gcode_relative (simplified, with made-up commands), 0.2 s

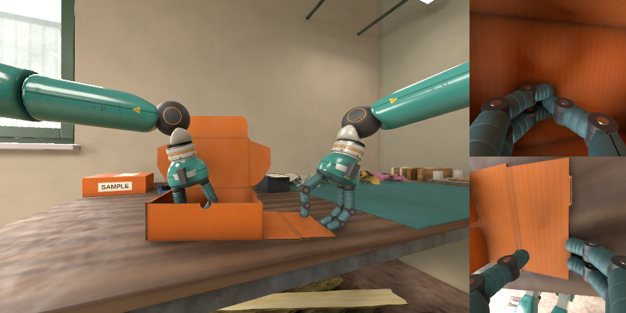R 536 -187 28, 0 42 -91, 2 -91 -42, 41, tips 0 -29 146, 12 28 147, -12 29 147. L 544 78 16, 15 -23 -96, -1 -97 23, 0, tips 0 2 143, 12 -2 144, -12 1 143. Base. Head 0 0. Camera 181 0 162, 100 0 0, 0 -100 0

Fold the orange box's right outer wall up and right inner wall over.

T1 G91 G1 X-0.3 Y5.7 Z2.1 A-0.9 B0.1 C-0.2 S40.3
